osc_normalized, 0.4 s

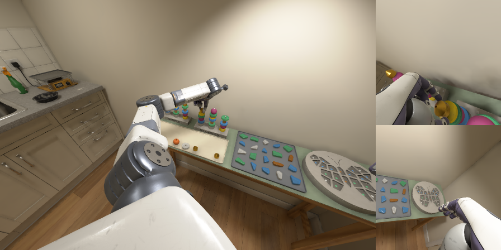R 477 31 424, 0 0 -100, 100 0 0, 96, tips 15 -12 123, 21 106 124, 4 106 125, -13 107 122, -28 104 102. L 494 657 159, 0 0 -100, -2 -100 0, 19, tips 13 -23 124, 17 -69 126, 6 -45 70, -10 -42 62, -22 -40 57. Base. Head 63 40. Camera 89 76 610, 35 68 -64, 89 -46 0

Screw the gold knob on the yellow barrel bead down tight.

[0.000, 0.000, 0.000, 0.000, 0.000, 0.000, -1.00, 0.000, 0.000, 0.000, 0.000, 0.000, 0.000, 0.000, 0.000, 0.000, 0.000, 0.000, 0.000, 0.000, 0.000, 0.000, 0.000, 0.000, 0.000, 0.000, 0.000, 0.000, 1.00, -0.017, -0.109, -0.016, 0.022, 0.110, -0.021, 0.000, 0.000, 0.000, 0.000, 0.000, 0.000, 0.000, 0.000, 0.000, 0.000, 0.000, 0.000, 0.000, 0.000]
